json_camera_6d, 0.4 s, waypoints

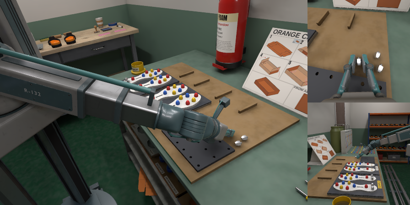R 264 102 696, 68 18 71, 63 35 -69, 18. Base. Camera 525, -12 -83 -54
{"arm": {"position": [0.264, 0.102, 0.696], "rotation": [0.374, -0.918, -0.129, 0.627, 0.353, -0.694], "gripper": 0.018}, "base": [0.000, 0.000, 0.000]}

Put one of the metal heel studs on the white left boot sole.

{"arm": {"position": [0.264, 0.095, 0.691], "rotation": [0.358, -0.932, -0.065, 0.675, 0.306, -0.672], "gripper": 0.000}, "base": [0.000, 0.000, 0.000]}
